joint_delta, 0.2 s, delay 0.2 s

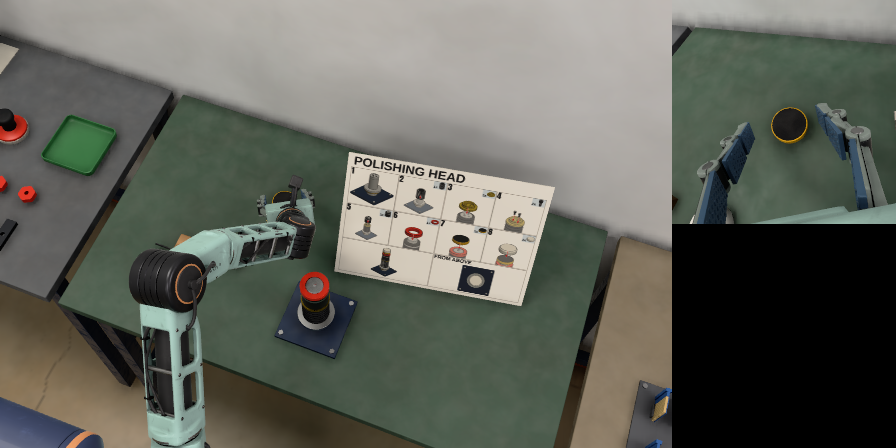R joints -19 43 -36 104 105 41 68, 704 5 79, 67 28 -69, 38 -93 -1, 80. Torso joints 305. Base. Camera -153 -289 1614, 47 10 -88, 20 -98 0

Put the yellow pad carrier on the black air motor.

R504531513485545495466500
